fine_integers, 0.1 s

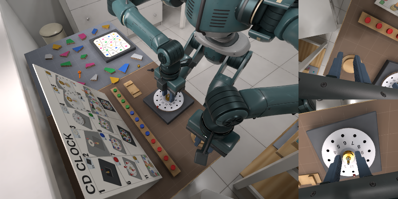R 412 72 808, 0 0 -100, 11 99 0, 32. L 510 289 857, 1 0 -100, 1 -100 0, 25. Base. Camera 719 321 1332, -38 -45 -81, -71 70 -6
41195,7234,80758,-1673,-31357,64,3150,50958,28928,85676,-31377,-153,-86,2474,0,0,0

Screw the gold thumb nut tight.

41101,7269,80758,-29,-31404,65,1450,50953,28928,85673,-31375,-153,-81,2474,0,0,1
